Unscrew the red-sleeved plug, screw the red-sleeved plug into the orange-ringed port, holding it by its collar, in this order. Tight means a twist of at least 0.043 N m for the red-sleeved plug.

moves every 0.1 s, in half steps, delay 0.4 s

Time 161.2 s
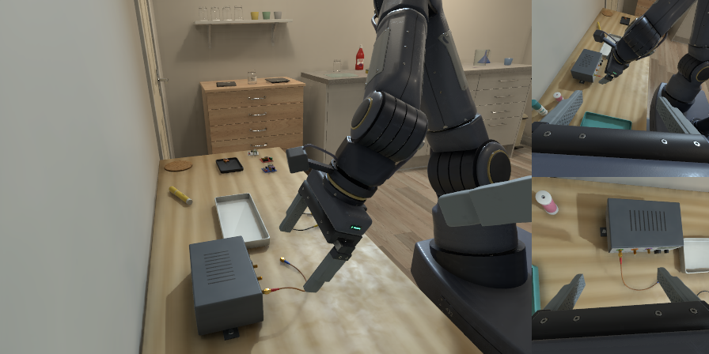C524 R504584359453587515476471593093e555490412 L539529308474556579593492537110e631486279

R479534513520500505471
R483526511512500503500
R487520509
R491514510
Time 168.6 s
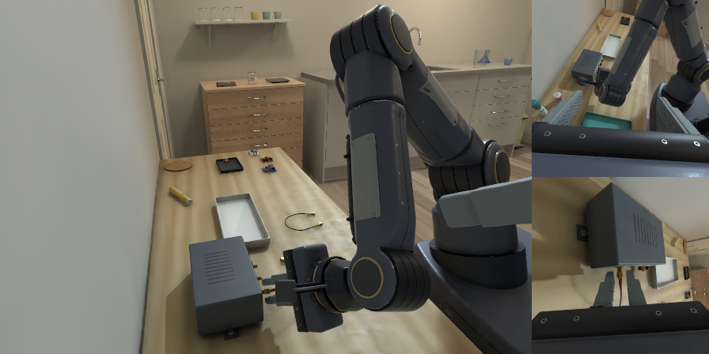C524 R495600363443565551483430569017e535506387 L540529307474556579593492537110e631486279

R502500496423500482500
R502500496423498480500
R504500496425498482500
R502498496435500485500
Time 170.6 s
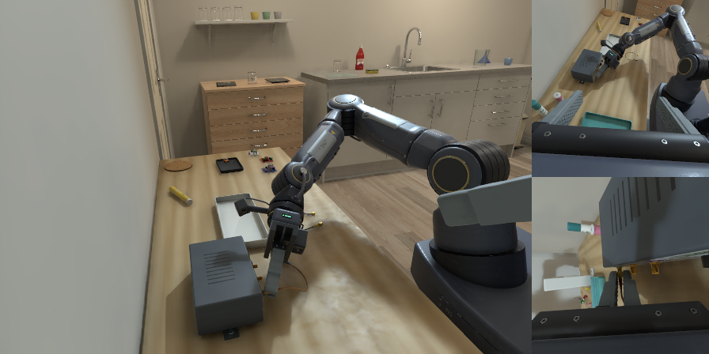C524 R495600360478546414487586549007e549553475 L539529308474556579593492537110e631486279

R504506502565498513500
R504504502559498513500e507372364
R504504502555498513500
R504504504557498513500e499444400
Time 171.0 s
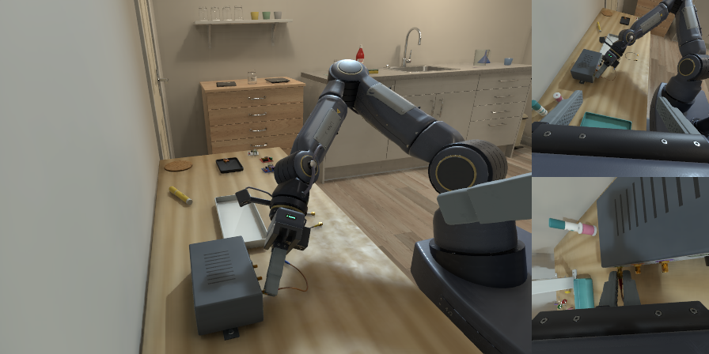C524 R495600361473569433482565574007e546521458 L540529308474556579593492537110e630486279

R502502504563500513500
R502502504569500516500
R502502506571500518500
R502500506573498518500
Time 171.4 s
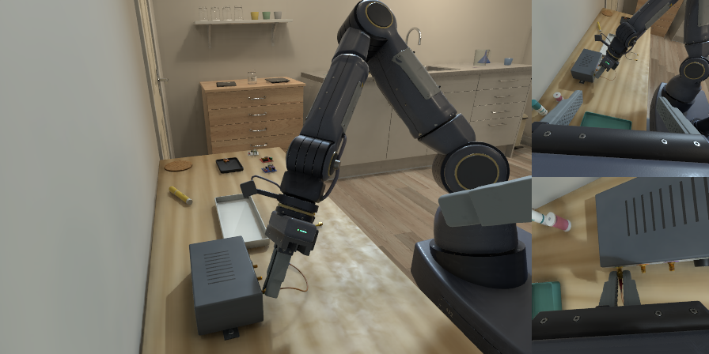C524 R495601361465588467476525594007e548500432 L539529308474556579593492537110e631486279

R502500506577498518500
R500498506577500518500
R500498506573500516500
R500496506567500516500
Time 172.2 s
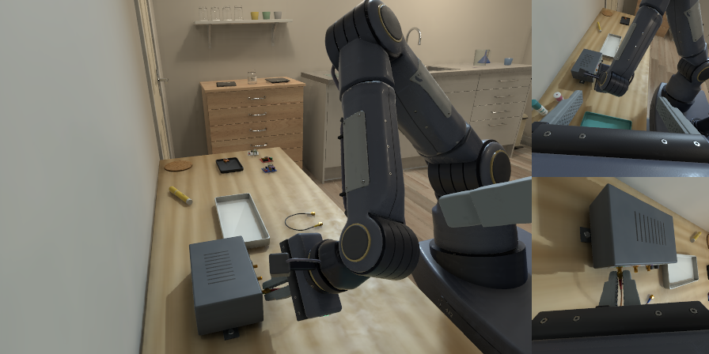C524 R495600363443560556484425564007e533508384 L539529307474556579593492537110e631486279

R502498502500498500500
hold
R500502500500500500500
R500502502490500497500
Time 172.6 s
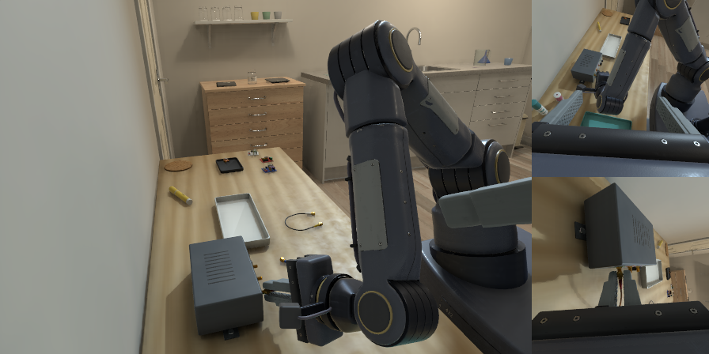C524 R495599363440545566488413548017e533513375 L540529308474556579593492537110e631486279

R502502502470500492500
R504500502450500489500e503462588
R502502500437500485500
R500502498431500482500
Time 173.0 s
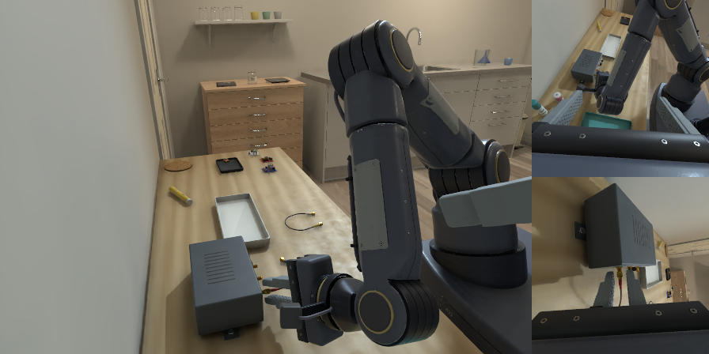C524 R495600363440547565487414550017e533513376 L539529307474556579593492537110e631486279

R502502496425500482500
R504500496425500482500
R504500496423500482500
R502500496421500482500
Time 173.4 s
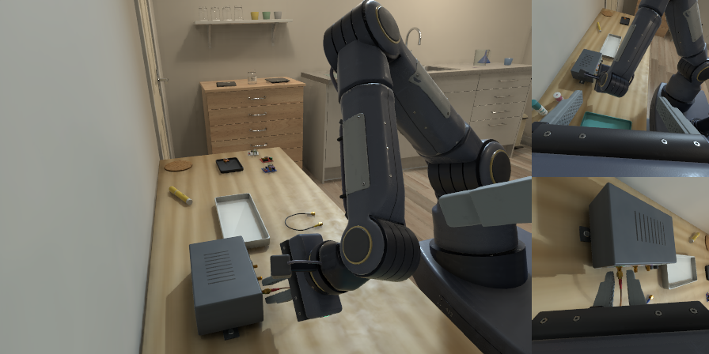C524 R495601363447576538480445581017e535504398 L539529308474556579593492537110e631486279

R504500496425500482500
R502498496429498482500
R500498496439498485500
R500500498445500487500
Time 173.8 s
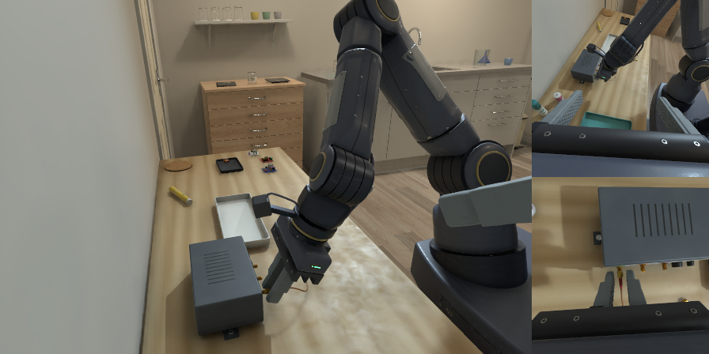C524 R495601362459591490476499597017e545498423 L539529308474556579593492537110e631486279

R502500496445500487500
R502498498441500487500
R500496498439500487500
R500494500443500487500
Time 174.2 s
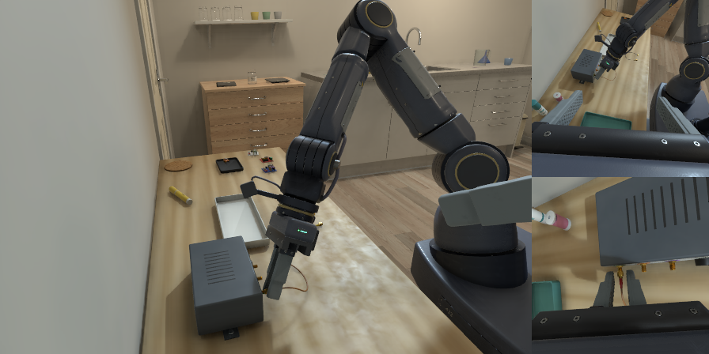C524 R496601361470581450478545586017e547506443 L539529308474556579593492537110e631486279

R502496498450500489483
R502498498470500494500
R502498498
hold
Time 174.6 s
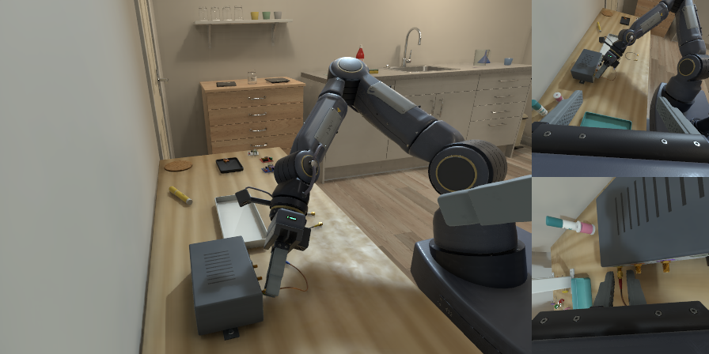C524 R496600360477556420485579560017e547540470 L539529308474556579593492537110e631486279

R502500498500500500500
hold
R502500500504500500500
R502502500524500505500
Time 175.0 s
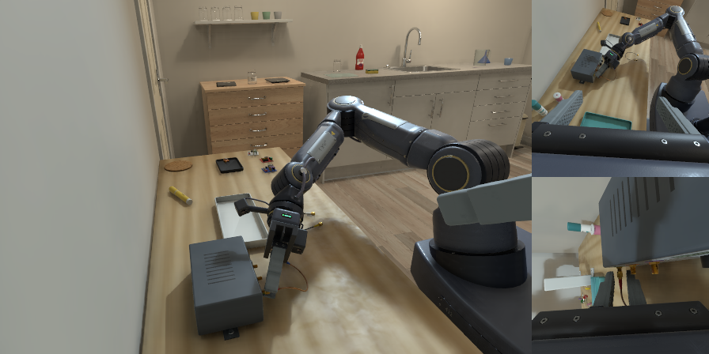C524 R495600360478545414487586549008e549554475 L539529308474556579593492537110e631486279

R502504500544500508500
R504506500555500511500
R504506500559500513500
R504506502557498513500
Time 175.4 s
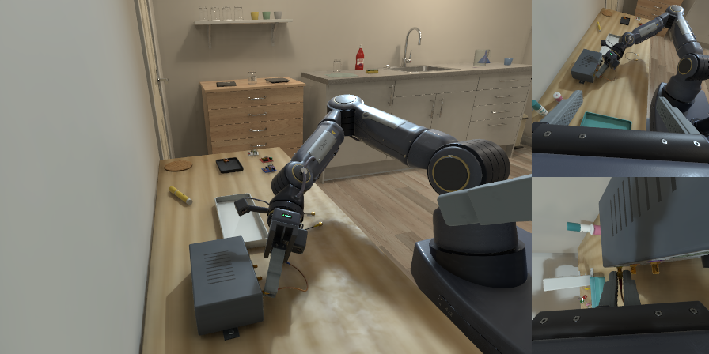C524 R495600360477550417486583554007e548547473 L539529308474556579593492537110e630486279

R504504502553498511500e510396378
R504504502550500511500
R504504502553500511500
R502504504561498513500
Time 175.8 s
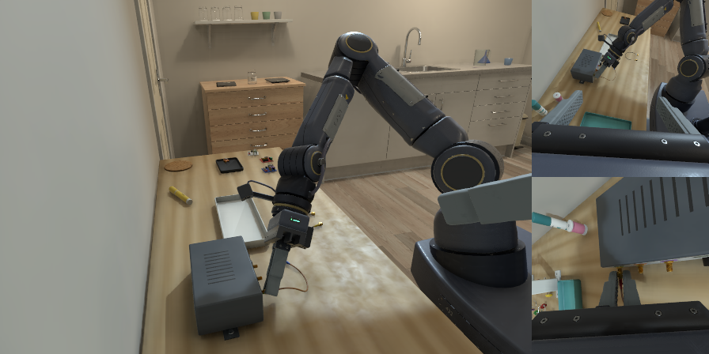C524 R495600361470577444479552583007e547509447 L540529308474556579593492537110e630486279

R502502504565498513500
R502502506571500516500
R500500506575500518500
R500500506577500518500
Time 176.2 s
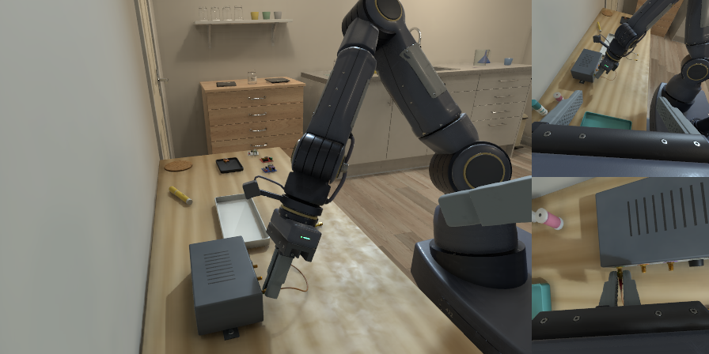C524 R495601361462590479476512596007e548497426 L539529308474556579593492537110e631486279

R500498506575500518500
R500498506573498518500
R500498506567498516500e472552386
R500498504559500513500
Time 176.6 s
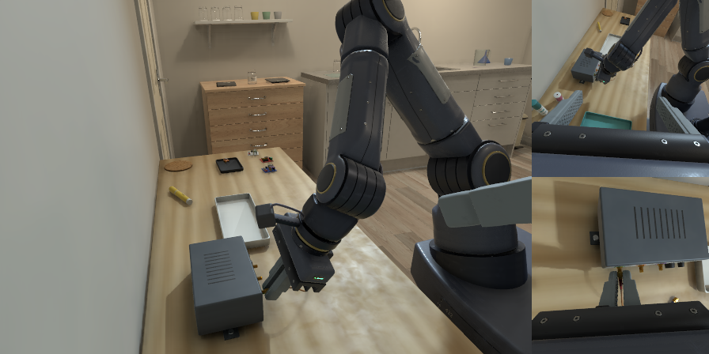C524 R495600362450582527478458588007e539500403 L539529307474556579593492537110e631486279

R502498504544500510510
R502498504520500505500
hold
R502498502500500500500
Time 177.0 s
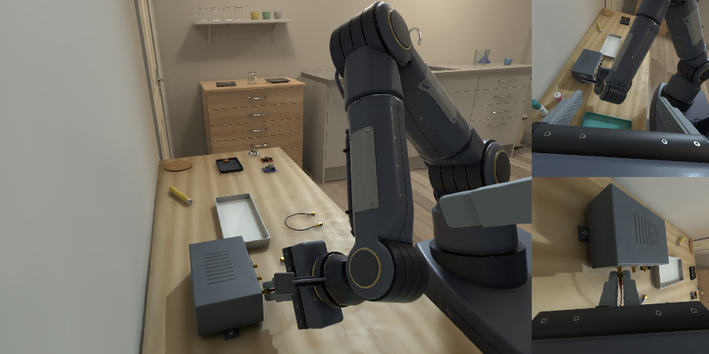C524 R495600363441552562486418556007e534510378 L539529307474556579593492537110e631486279

hold
hold
hold
hold
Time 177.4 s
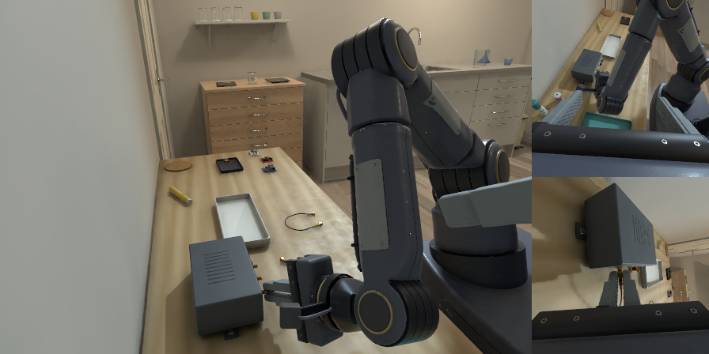C524 R495600363440545566488413548017e534513374 L540529308474556579593492537110e631486279

hold
R502502502478500495500
R502502502456500490500
R502502502441498487500
R502502498433498484500
R502502498425500482500
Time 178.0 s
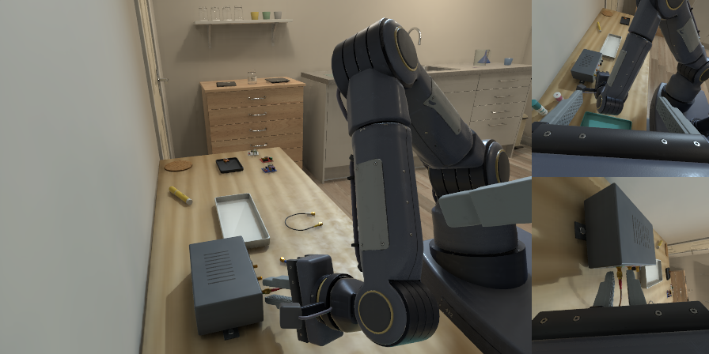C524 R495600363441549563487416553017e534511376 L539529307474556579593492537110e631486279

R502502498423500480500
R502500496423500480500
R504500494423500480500
R504500494423500482500
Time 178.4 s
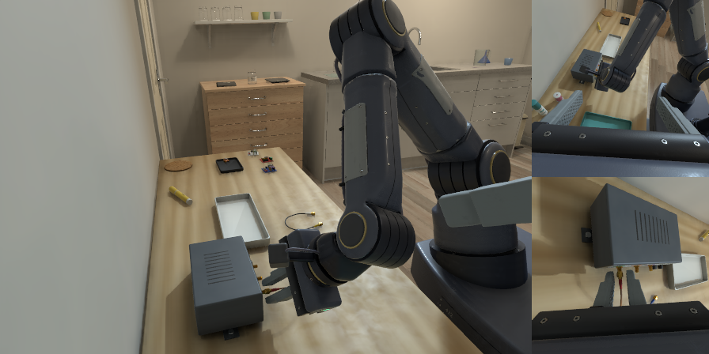C524 R495601362448579532479452585017e538501400 L539529308474556579593492537110e631486279

R504500496425498482500
R502498498433498484500
R500498498443500487500
R500500496449500487500
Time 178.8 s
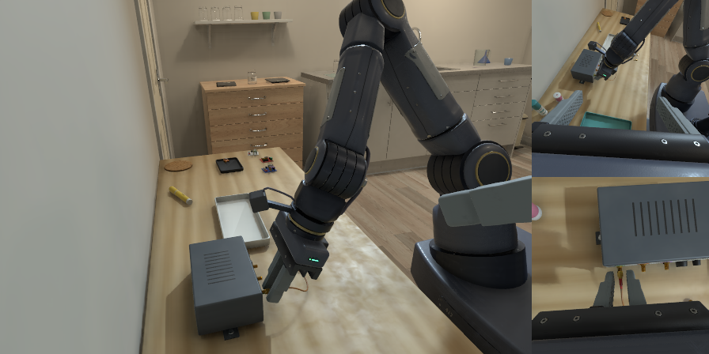C524 R496601361461591483476508597017e547497424 L539529308474556579593492537110e631486279

R502500496447500487500
R502498500443500487500
R500496500441500487500
R500496500445500487500
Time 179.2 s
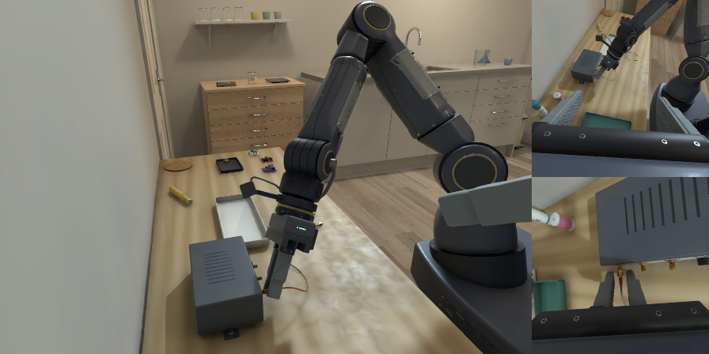C524 R496601360471579445479551584017e547508445 L539529308474556579593492537110e631486279

R502496500458500490483e521658563
hold
R502500498496500500500
R502500496
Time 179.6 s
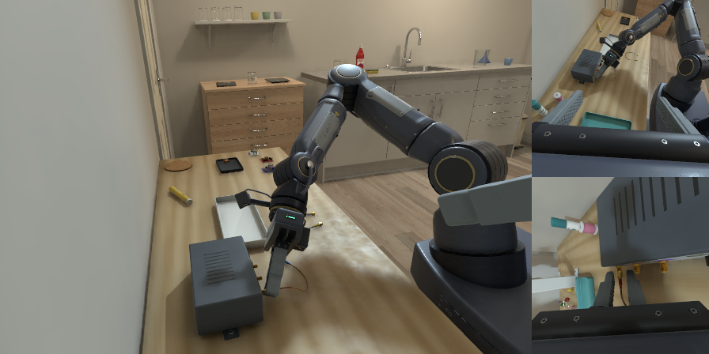C524 R496600360478552418486582556017e548544472 L539529308474556579593492537110e631486279

hold
hold
R502502498512500503500
R502504498532500506500
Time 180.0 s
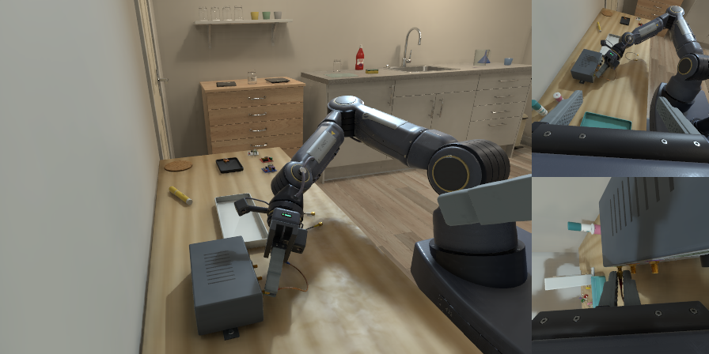C524 R496600361478545413487587548007e550554475 L539529308474556579593492537110e631486279

R504506498550500511500
R504508500557500513500e486318391
R504508500561498513500
R504506502557498511500
R504506502552500511500
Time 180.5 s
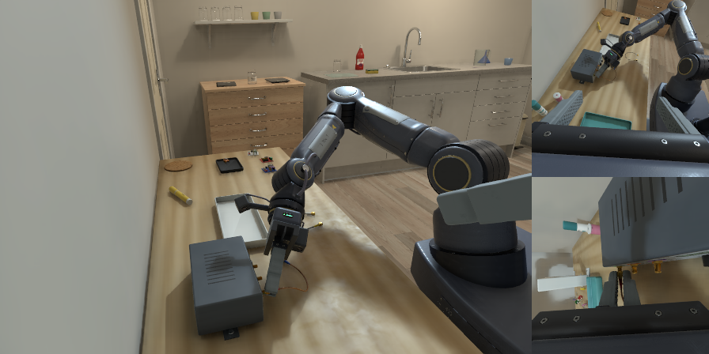C524 R496600361476556421485578560007e547534467 L539529308474556579593492537110e630486279

R504506502552500511500
R502506504555498511500
R502506504563498513500
R502504506569500516500e463498412
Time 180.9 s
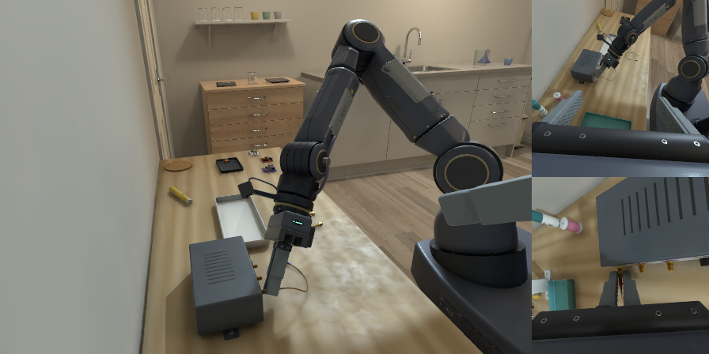C524 R496600361469581451478544587007e548503439 L540529308474556579593492537110e631486279

R502504506573500518500
R500502506575500518500
R500502506577500518500
R500500506573500516500
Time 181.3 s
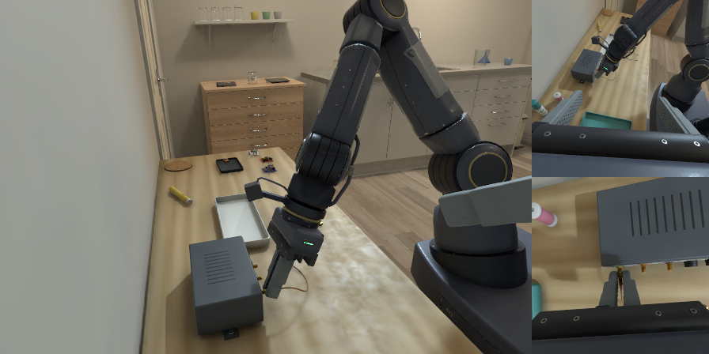C524 R495600362459591489475500597007e546497419 L539529308474556579593492537110e631486279

R500500506571500516500
R500500506563500515500
R500498506553500513510
R500500506534500508500
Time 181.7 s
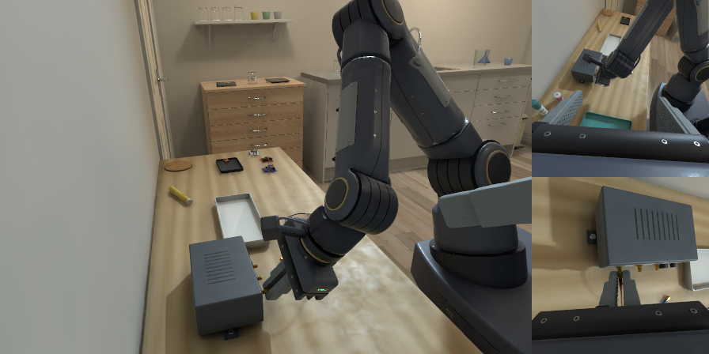C524 R495600362447576537480446582007e536503393 L539529308474556579593492537110e631486279

R502500506514500503500
hold
R500500504
hold
